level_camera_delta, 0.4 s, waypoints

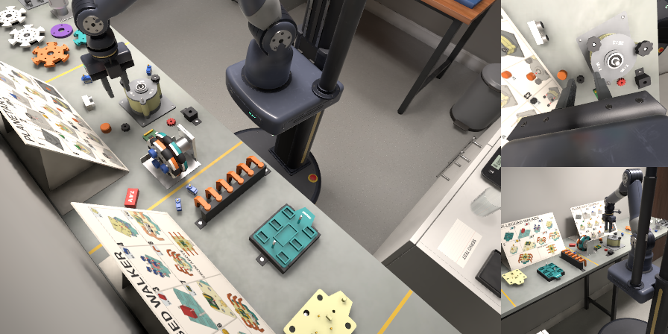R -322 686 677, 0 100 0, 82 0 58, 36. Base. Camera 1669, 5 84 54, 100 -6 0

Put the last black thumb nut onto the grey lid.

R502516474500399500500 B500500500
